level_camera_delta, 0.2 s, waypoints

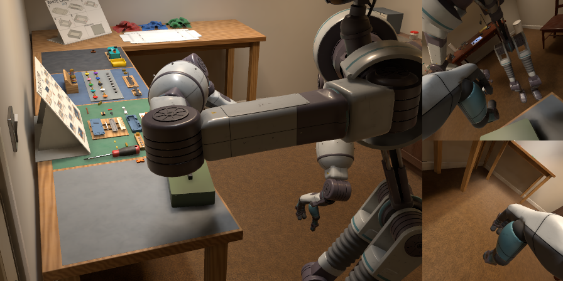R 427 1161 1557, 0 100 1, -42 -1 91, 60, tips 21 18 153, 30 98 155, 6 98 154. L 65 638 1247, -1 100 0, -97 -1 -23, 7, tips 24 -38 133, 26 -78 135, 9 -54 93. Base. Camera 1676, 1 45 89, 100 -2 0

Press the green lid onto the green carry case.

done
